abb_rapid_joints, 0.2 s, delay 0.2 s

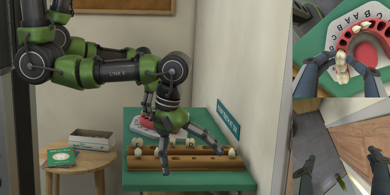R joints 6 -4 101 0 -107 0, 489 -264 169, 50 -5 -87, 86 -9 50, 126, tips 0 -75 146, 12 74 147, -12 74 147. L joints 25 -21 102 -28 -51 -133, 330 377 88, -1 -1 -100, 51 86 -1, 21, tips 0 19 145, 12 -19 146, -12 -19 146. Torso joints 845. Base. Camera 473 -1195 581, -10 96 -27, 99 11 2
T_ROB_R: MoveAbsJ [6.0,-3.5,101.1,-0.1,-107.5,-0.4], vmax, fine, tool0;
T_ROB_R: g_MoveTo 126.1;
T_ROB_R: Set_thumb [0.0,-74.9,145.6];
T_ROB_R: Set_index [11.5,73.7,146.7];
T_ROB_R: Set_middle [-11.5,73.7,146.7];
T_ROB_L: MoveAbsJ [24.5,-20.6,101.8,-27.7,-50.7,-133.4], vmax, fine, tool0;
T_ROB_L: g_MoveTo 21.0;
T_ROB_L: Set_thumb [0.0,19.1,144.8];
T_ROB_L: Set_index [11.5,-19.0,146.2];
T_ROB_L: Set_middle [-11.5,-18.9,146.2];
Set_torso [845.0];
Set_base [0.0,0.0,0.0];

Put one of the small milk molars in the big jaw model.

T_ROB_R: Set_index [11.5,73.6,146.8];
T_ROB_R: Set_middle [-11.5,73.6,146.8];
T_ROB_L: MoveAbsJ [24.5,-19.8,97.7,-29.1,-47.7,-131.2], vmax, fine, tool0;
T_ROB_L: g_MoveTo 6.1;
T_ROB_L: Set_thumb [0.0,9.1,141.4];
T_ROB_L: Set_index [11.5,-11.3,143.6];
T_ROB_L: Set_middle [-11.5,-11.3,143.8];
Set_base [0.1,-0.2,0.0];
